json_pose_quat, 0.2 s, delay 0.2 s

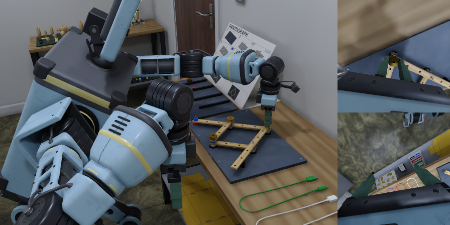R 349 -384 231, 0 -1 -100, 0 100 -1, 110. L 671 153 58, 0 0 -100, -31 -95 0, 27. Base. Camera 386 -995 744, -6 88 -48, 100 3 -8
{"right": {"position": [0.349, -0.384, 0.231], "rotation": [0.001, 0.000, 1.000, -0.003], "gripper": 0.110}, "left": {"position": [0.671, 0.153, 0.058], "rotation": [0.002, -0.988, 0.154, 0.001], "gripper": 0.027}, "base": [0.000, 0.000, 0.000]}

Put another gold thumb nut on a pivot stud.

{"left": {"position": [0.671, 0.154, 0.057], "rotation": [0.001, -0.989, -0.145, 0.002], "gripper": 0.042}}
